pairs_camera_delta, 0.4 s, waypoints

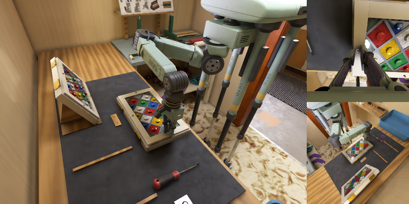R 71 123 748, -2 79 62, -52 -54 67, 15. Base. Camera 622, 3 -79 -61

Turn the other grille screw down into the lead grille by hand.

position x=-5 y=-2 z=+2 rotation rx=+0.9 ry=-42.8 rz=-33.5 | base forward=+0 left=+0 turn_left=+0.0
